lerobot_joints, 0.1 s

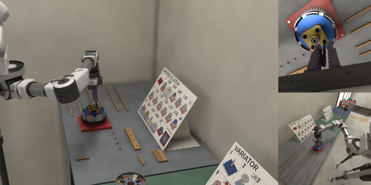R joints 56 100 -79 124 -79 93 -93, 641 47 143, 7 -2 -100, 31 95 0, 14. Torso joints 644. Base. Camera 347 -1602 903, 28 87 -40, 95 -30 3
{"j1.pos": 55.7, "j2.pos": 99.9, "j3.pos": -78.7, "j4.pos": 123.6, "j5.pos": -79.3, "j6.pos": 93.4, "j7.pos": -92.9, "grip.pos": 13, "t1.pos": 644.0, "forward.pos": 0.0, "left.pos": 0.0, "turn_left.pos": 0.0}

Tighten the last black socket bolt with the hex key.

{"j1.pos": 55.8, "j2.pos": 99.9, "j3.pos": -78.6, "j4.pos": 123.7, "j5.pos": -79.4, "j6.pos": 93.4, "j7.pos": -92.9, "grip.pos": 20, "t1.pos": 644.0, "forward.pos": 0.2, "left.pos": 0.0, "turn_left.pos": 0.0}
